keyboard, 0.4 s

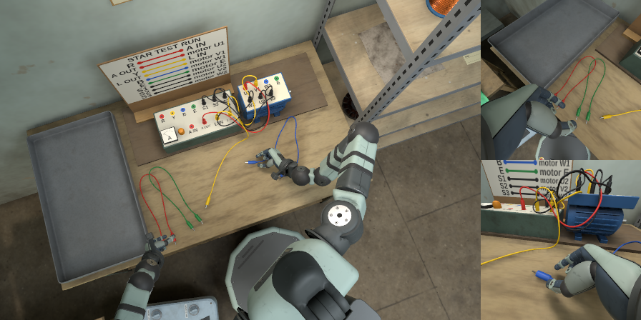R 69 1418 346, -71 70 -6, -8 0 100, 13, tips 12 21 105, 13 57 108, 5 37 62, -8 34 55. L -240 1256 47, 56 65 51, 76 -65 0, 17, tips 13 -19 104, 13 -60 105, 5 -37 62, -8 -34 56. Base. Camera 2268, 0 97 24, 100 0 0

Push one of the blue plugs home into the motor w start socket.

R> d1 e2 z5 thumb 0 1 0 index -1 -1 -1
